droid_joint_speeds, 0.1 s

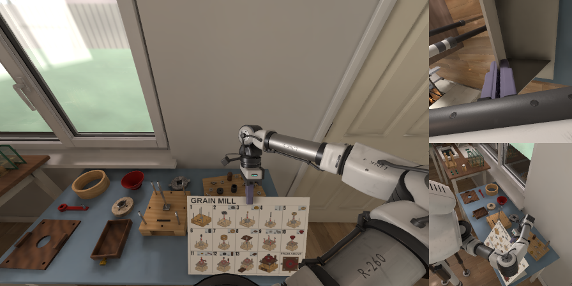R joints 62 111 -95 116 -53 100 -50, 568 -47 255, -49 -9 -86, 85 16 -50, 3. Torso joints 673. Base. Camera 256 16 720, 79 15 -60, 18 -98 0

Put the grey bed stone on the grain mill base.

[0.00, 0.00, 0.00, 0.00, 0.00, 0.00, 0.00, 1.00, 0.000, 0.000, 0.000, 0.00]
